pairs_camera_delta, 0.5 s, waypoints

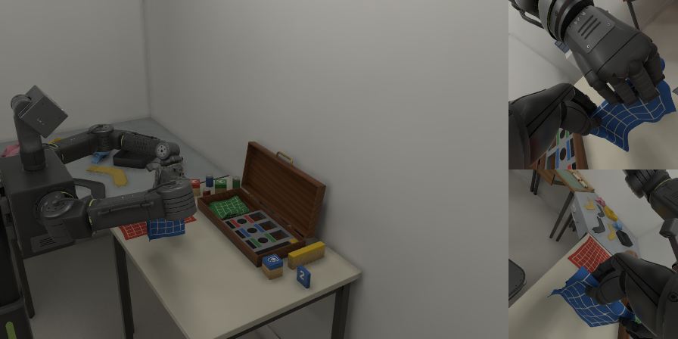R -350 151 1701, -2 91 42, -55 -36 75, 2, tips 13 35 103, 18 50 105, 4 49 105, -11 45 102, -23 46 92. L -276 130 1745, -2 91 42, -54 -36 76, 0, tips 14 -34 103, 18 -48 105, 4 -46 105, -10 -42 103, -23 -43 92. Base. Camera 1048, 2 -91 -42

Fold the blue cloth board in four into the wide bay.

R: position x=-1 y=+0 z=-1 grip=-2 thumb thumb_x=+1 thumb_y=+12 thumb_z=-5 index index_x=-1 index_y=-8 index_z=-3 middle middle_x=+0 middle_y=-4 middle_z=-2 ring ring_x=+0 ring_y=+0 ring_z=+0 little little_x=+0 little_y=+0 little_z=+0 | L: position x=-1 y=+0 z=-1 grip=-1 thumb thumb_x=+1 thumb_y=-13 thumb_z=-5 index index_x=-1 index_y=+9 index_z=-4 middle middle_x=+0 middle_y=+4 middle_z=-2 ring ring_x=+0 ring_y=+0 ring_z=+0 little little_x=+0 little_y=+0 little_z=+0 | base forward=+7 left=+1 turn_left=+0.0
